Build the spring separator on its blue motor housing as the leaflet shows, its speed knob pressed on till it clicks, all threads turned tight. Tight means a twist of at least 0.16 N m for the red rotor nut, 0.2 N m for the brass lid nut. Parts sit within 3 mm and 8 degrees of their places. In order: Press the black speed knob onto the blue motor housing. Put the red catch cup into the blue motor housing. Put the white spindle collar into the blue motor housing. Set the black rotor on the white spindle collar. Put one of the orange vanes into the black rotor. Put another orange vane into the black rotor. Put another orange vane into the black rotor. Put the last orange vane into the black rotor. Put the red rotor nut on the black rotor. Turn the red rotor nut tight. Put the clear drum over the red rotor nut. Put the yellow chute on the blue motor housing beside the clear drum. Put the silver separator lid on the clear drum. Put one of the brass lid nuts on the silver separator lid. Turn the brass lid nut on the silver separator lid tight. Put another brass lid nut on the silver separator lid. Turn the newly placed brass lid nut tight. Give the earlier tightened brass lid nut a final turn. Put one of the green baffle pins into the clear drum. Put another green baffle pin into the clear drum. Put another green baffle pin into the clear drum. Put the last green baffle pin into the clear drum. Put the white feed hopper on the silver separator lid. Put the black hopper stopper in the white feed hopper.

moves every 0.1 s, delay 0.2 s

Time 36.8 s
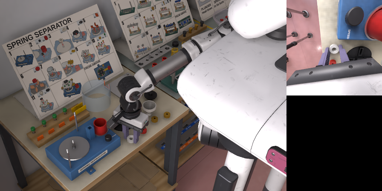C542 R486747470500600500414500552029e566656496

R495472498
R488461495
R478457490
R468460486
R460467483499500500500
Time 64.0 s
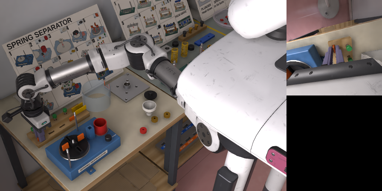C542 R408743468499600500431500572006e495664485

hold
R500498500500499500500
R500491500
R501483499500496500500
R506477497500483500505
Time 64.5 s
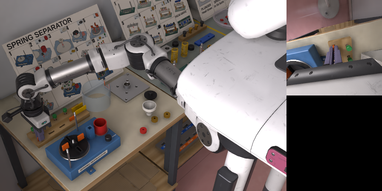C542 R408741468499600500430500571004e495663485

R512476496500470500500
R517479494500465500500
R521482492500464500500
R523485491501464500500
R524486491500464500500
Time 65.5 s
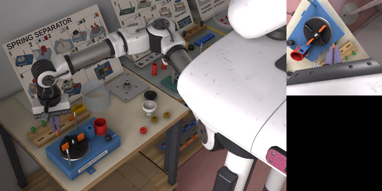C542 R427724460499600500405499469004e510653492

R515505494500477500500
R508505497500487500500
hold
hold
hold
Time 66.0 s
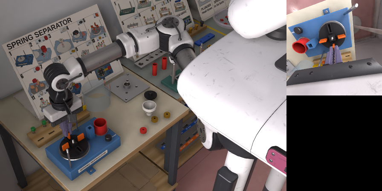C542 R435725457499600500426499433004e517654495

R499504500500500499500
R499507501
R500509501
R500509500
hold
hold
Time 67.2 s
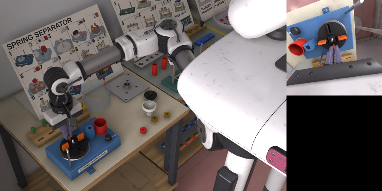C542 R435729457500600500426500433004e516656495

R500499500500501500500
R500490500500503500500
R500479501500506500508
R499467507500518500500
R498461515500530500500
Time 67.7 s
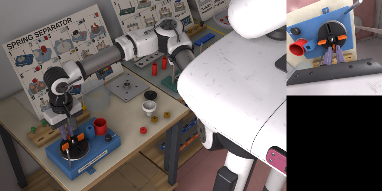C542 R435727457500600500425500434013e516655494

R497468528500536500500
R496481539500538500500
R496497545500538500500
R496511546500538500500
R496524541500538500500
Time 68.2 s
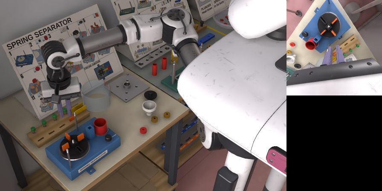C542 R433711471500600500401500488021e521646494

R497533536500537500500
R498539527500536500500
R498540518500534500500
R499533509500526500500
R499523504501517500500
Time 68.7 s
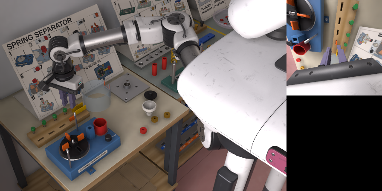C542 R432727490500600500416500555021e521654496

R499511501501509501500
R500503500
R501500500500500500500
hold
R500501500
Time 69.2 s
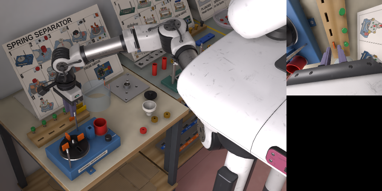C542 R432735491500600500431500572021e520656496

R500508500
R500515500
R500518499
R500516499500499500495
R500509500
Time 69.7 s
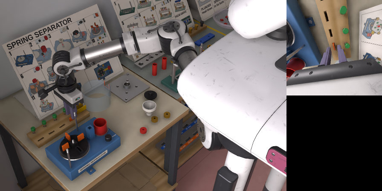C542 R432739491500600500430500572021e520658496

hold
hold
hold
R500500500500500500495
hold
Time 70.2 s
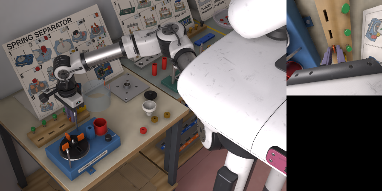C542 R432743491500600500430500571016e519660496

R500500500500500500497
hold
R500500500500500500497
hold
hold
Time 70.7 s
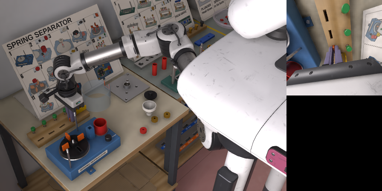C542 R432743491500600500430500571004e519660496

R500499500
R500491500
R500481500500498500505
R501469499500489500500
R502460496500480500500
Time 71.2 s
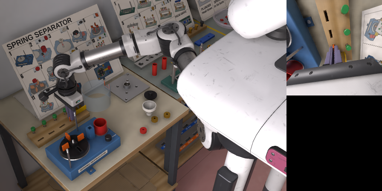C542 R432739491500600500429500570004e520658496

R502454491500474500500
R504453486500471500500
R507456479500471500500
R509461471499471499500
R511471462500471499500
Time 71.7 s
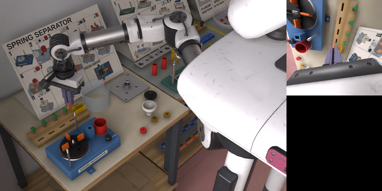C542 R434716485499600501405499531004e524647495

R512481456500471500500
R514494453500471500500
R514504453499471499500
R513516455499471499500
R511524459500472500500
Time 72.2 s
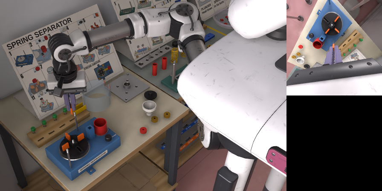C542 R440707464500600501402500482004e525642494

R509531467500474500500
R507533476500476500500
R504527486499482500500
R502519494500489500500
R501510498500495500500
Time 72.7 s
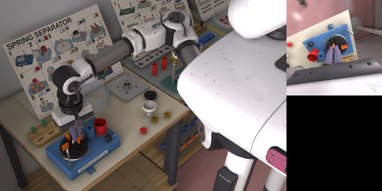C542 R445723446500600500423500436004e520651495

hold
hold
R500503501500499500500
R501506501
R501509500
R500509500
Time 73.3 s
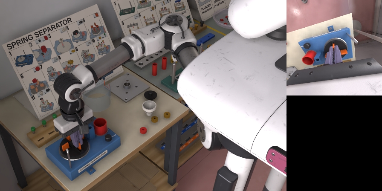C542 R445726446500600500427500432004e519653495

R500506500
R500502500
hold
hold
R500501500500500500510
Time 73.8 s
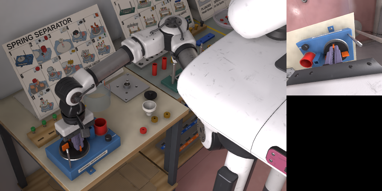C542 R445729446500600500427500432004e519654495

R500501500500500500509
hold
hold
R500495500
R501487500
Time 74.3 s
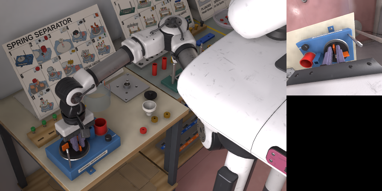C542 R445729446500600500427500432013e519654495

R506483504500500500528
R516487511
R527494518500499500500
R536500524
R541506528
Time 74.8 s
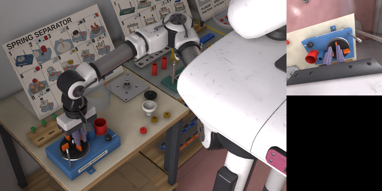C542 R450723449500600500427500432024e528651497

R543509529
R543512529
R542513529
R542514529500499500500
R542516528
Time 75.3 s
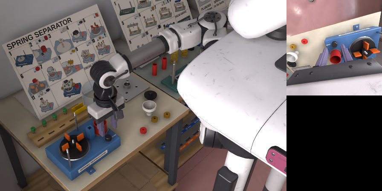C542 R472727463500600500427499431041e558652497

R539517527
R536519524501500499500
R529518519
R519515512
R509510507
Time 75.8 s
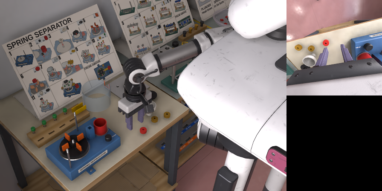C542 R491735476500600500428499431041e578654492

R503504503
hold
hold
hold
R500506499
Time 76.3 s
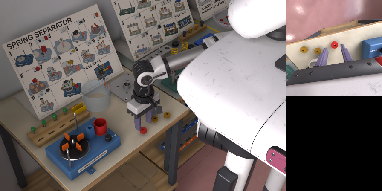C542 R497740479500600500428500431041e583656490

R500512498
R500514499
R500512499e499511501
R500507500500499500500
hold
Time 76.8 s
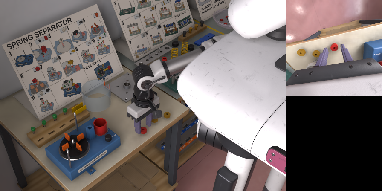C542 R497745479500600500428500431041e582659490

R500499500
R500500499500500500495
R500500500
hold
hold
R500500500500500500495
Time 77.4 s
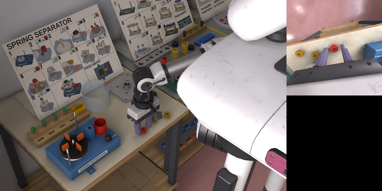C542 R497745479500600500429500430036e582660490

hold
R500500500500500500495
hold
R500500500500500500495
hold
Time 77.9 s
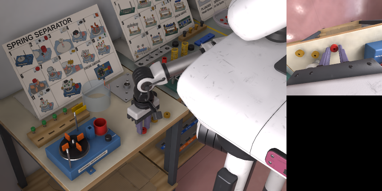C542 R497745479500600500429500430026e582660490

R500498500500500500495
R499490499500498500500
R497481498500495500500
R488471494500490500500
R478465489500487500500
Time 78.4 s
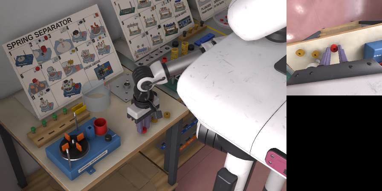C542 R496742478500600500430500429023e582657490

R468466484500485500500
R461471481499484500500
R457477478499484500500
R455481477500484500500
R454485477500484500500
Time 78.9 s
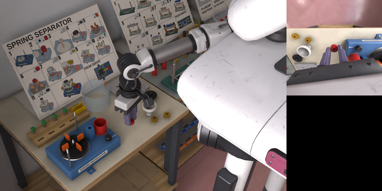C542 R484727472500600500448500415023e570651494

R453489476500484501500
R453492476500484501500
R453495476500484500500
R455499477500485500500
R460502480500486501500
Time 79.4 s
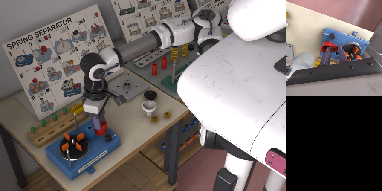C542 R456719459500600500479500402023e534649497

R472505486500489501500
R483507491500493500500
R492505496
hold
R500500500500500501500
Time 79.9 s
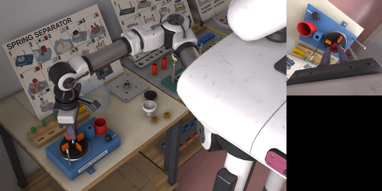C542 R441721452500600500498500400023e519651495

hold
hold
R500503501
R500505501
R500506500
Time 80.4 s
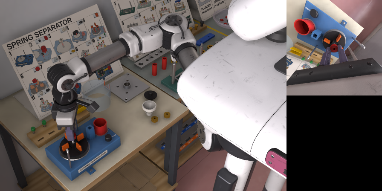C542 R440722451500600500499500400023e519652495

R500506500
R500507500
R500508500
hold
hold
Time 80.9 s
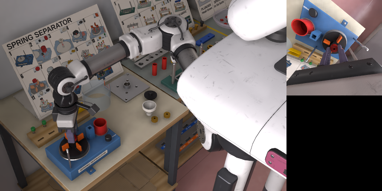C542 R440725451500600500498500400023e518654495

R500501500500500500510
R500501500500500500508
hold
hold
hold
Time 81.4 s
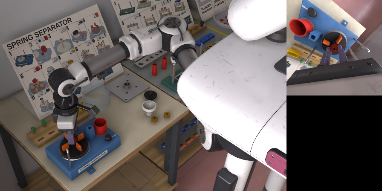C542 R440726451500600500499500400033e518654495

R500496500
R501492500500500500477
R501493500
hold
hold
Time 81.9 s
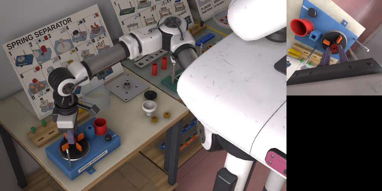C542 R440724451500600500499500400010e519653495

R500500500500497500500
R500500500500482500500
R500501500500469500500
R500506500500476500500
R500510500500494500500
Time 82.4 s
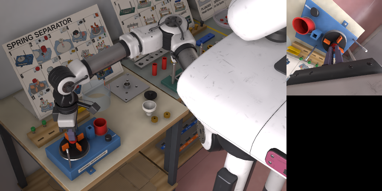C542 R440724451500600500516500401007e519654495

R500507500500521500500
R500507500500543499500
R500507500499554499500
R500507500499556500500
R500507500499556500500
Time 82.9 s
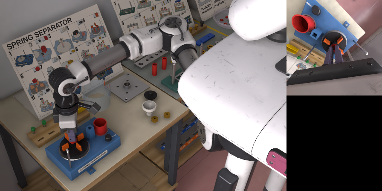C542 R440725451500600500490500401007e518653495

R500507500499556500500
R500507500499556499500
R500507500499556499500
R500507500500556500500
R500507500500556500500
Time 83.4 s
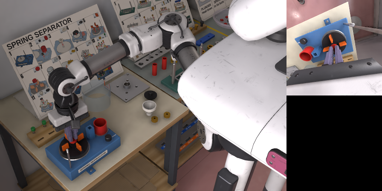C542 R440725451500600500410500456007e518650494

R500506500499556500500
R500506500499556500500
R501506500499556500500
R501506500499556500500
R501506500499556499500
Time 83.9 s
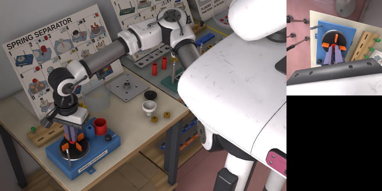C542 R440725451500600500411500545007e518646493

R501506499500556499500
R501506499500556499500
R501506499499555500500
R501506499499555500500e499502500
R501506499499556499500e500509503
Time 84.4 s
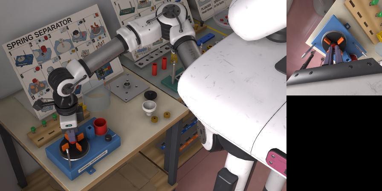C542 R440725451500600500501500600007e517639491

R501506499499556499500e499504501
R501506499499556500500e499496498
R500506499499556500500e500502501
R500506499499556500500e500509503
R500506499499556500500e499504501
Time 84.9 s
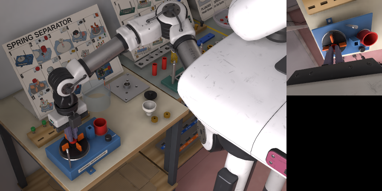C542 R440725452500600500580500560007e517639491

R500506499499556500500
R500506498499556500500
R500506498499552500500
R500506498499533500500
R499506499499513500500
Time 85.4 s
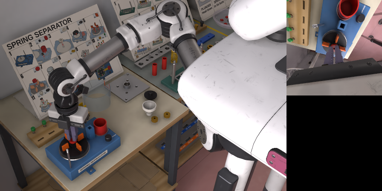C542 R440725452500600500589500455007e516637490

hold
hold
R499502499
R499498499500497500500
R499497499500478500500
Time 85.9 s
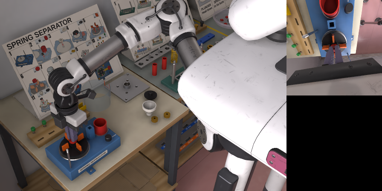C542 R440725452500600500579500438007e516636489

R500498499500458501500
R501500500500448501500
R500500500500446500500
R500500500500446500500
R500500500500446500500
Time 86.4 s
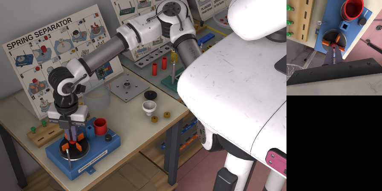C542 R440724451500600500600500505007e517640491

R500500500500446501500
R500500500501446501500
R500501501501446501500
R500501500500446500500
R500500500500446500500
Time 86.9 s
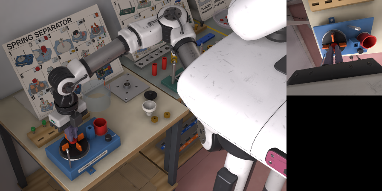C542 R440724451499600500549500587007e518645493

R500500500501445500500
R500500500501446500500
R500500500500446500500
R500500500500446500500
R500501500500446501500
